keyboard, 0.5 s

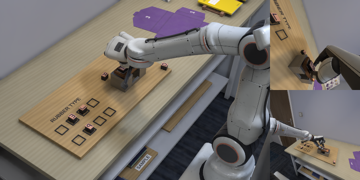R 16 993 1257, 32 77 55, -82 -7 57, 8, tips 21 48 176, 22 90 178, 9 64 89, -14 61 80, -31 59 72. Base. Camera 1106, 3 67 74, 100 -4 0

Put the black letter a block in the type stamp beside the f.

> d1 r1 z13 thumb 0 -14 1 index -1 13 0 middle 0 0 2 ring 0 -1 4 little -1 0 1
